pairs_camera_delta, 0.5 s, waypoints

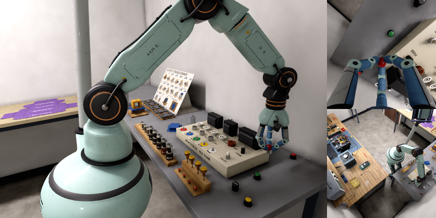R 387 135 713, 5 94 33, -61 -23 76, 14, tips 0 -14 146, 13 7 146, -13 8 146. Base. Camera 493, -5 -94 -33

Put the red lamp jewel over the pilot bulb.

position x=-112 y=-23 z=+2 rotation rx=-1.4 ry=-31.6 rz=-10.7 grip=-13 thumb thumb_x=+0 thumb_y=+14 thumb_z=-7 index index_x=-19 index_y=-10 index_z=-11 middle middle_x=+20 middle_y=-12 middle_z=-13 | base forward=+0 left=+0 turn_left=+0.0
